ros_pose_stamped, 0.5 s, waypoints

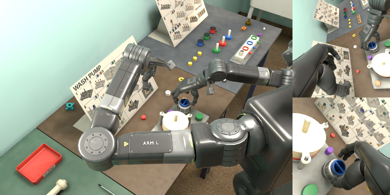R 449 67 923, 1 2 -100, 58 81 2, 56, tips 16 11 124, 24 82 126, 6 82 125, -10 41 63, -22 40 56. L 417 254 1143, 0 0 -100, -77 64 0, 41, tips 15 -8 117, 15 -85 118, 6 -43 74, -10 -40 66, -21 -39 59. Base. Camera -332 608 1927, 63 -28 -72, -41 -91 1
right_pose: {position: {x: 0.4490, y: 0.0672, z: 0.9227}, orientation: {x: 0.306, y: 0.952, z: 0.011, w: 0.002}}
right_gripper: {position: 0.0561}
right_thumb: {thumb_x: 0.0156, thumb_y: 0.0113, thumb_z: 0.1245}
right_index: {index_x: 0.0241, index_y: 0.0823, index_z: 0.1256}
right_middle: {middle_x: 0.0061, middle_y: 0.0824, middle_z: 0.1253}
right_ring: {ring_x: -0.0100, ring_y: 0.0406, ring_z: 0.0630}
right_little: {little_x: -0.0220, little_y: 0.0395, little_z: 0.0556}
left_pose: {position: {x: 0.4175, y: 0.2542, z: 1.1426}, orientation: {x: -0.425, y: 0.905, z: -0.003, w: 0.000}}
left_gripper: {position: 0.0408}
left_thumb: {thumb_x: 0.0154, thumb_y: -0.0085, thumb_z: 0.1175}
left_index: {index_x: 0.0150, index_y: -0.0853, index_z: 0.1182}
left_middle: {middle_x: 0.0064, middle_y: -0.0434, middle_z: 0.0741}
left_ring: {ring_x: -0.0100, ring_y: -0.0402, ring_z: 0.0661}
left_little: {little_x: -0.0210, little_y: -0.0393, little_z: 0.0591}
base: {forward: 0.0000, left: 0.0000, turn_left: 0.000}

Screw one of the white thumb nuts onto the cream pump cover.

right_pose: {position: {x: 0.4490, y: 0.0672, z: 0.9467}, orientation: {x: 0.310, y: 0.951, z: 0.013, w: 0.004}}
right_gripper: {position: 0.0565}
right_thumb: {thumb_x: 0.0146, thumb_y: 0.0114, thumb_z: 0.1245}
right_index: {index_x: 0.0240, index_y: 0.0821, index_z: 0.1255}
right_middle: {middle_x: 0.0060, middle_y: 0.0821, middle_z: 0.1253}
right_ring: {ring_x: -0.0099, ring_y: 0.0407, ring_z: 0.0649}
right_little: {little_x: -0.0215, little_y: 0.0395, little_z: 0.0594}
left_pose: {position: {x: 0.4169, y: 0.2539, z: 1.1429}, orientation: {x: -0.421, y: 0.907, z: -0.003, w: 0.003}}
left_gripper: {position: 0.0405}
left_thumb: {thumb_x: 0.0154, thumb_y: -0.0084, thumb_z: 0.1174}
left_index: {index_x: 0.0148, index_y: -0.0859, index_z: 0.1180}
left_middle: {middle_x: 0.0064, middle_y: -0.0441, middle_z: 0.0734}
left_little: {little_x: -0.0207, little_y: -0.0393, little_z: 0.0592}
base: {forward: -0.0003, left: 0.0003, turn_left: -0.001}
